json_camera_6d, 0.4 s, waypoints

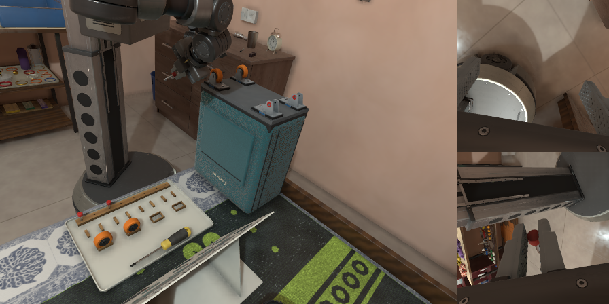R -157 -244 813, -57 11 82, 49 84 23, 13. L -240 -464 1604, -15 82 55, 98 20 -3, 110. Base. Camera 1217, 15 -82 -55
{"right": {"position": [-0.157, -0.244, 0.813], "rotation": [0.664, -0.529, 0.529, 0.488, 0.842, 0.230], "gripper": 0.013}, "left": {"position": [-0.240, -0.464, 1.604], "rotation": [0.129, -0.534, 0.835, 0.980, 0.197, -0.025], "gripper": 0.110}, "base": [0.000, 0.000, 0.000]}

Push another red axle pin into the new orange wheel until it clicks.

{"right": {"position": [-0.047, -0.321, 0.880], "rotation": [0.549, -0.319, 0.773, 0.495, 0.869, 0.007], "gripper": 0.000}, "left": {"position": [-0.240, -0.465, 1.604], "rotation": [0.129, -0.534, 0.835, 0.980, 0.198, -0.025], "gripper": 0.110}, "base": [0.000, 0.000, 0.000]}
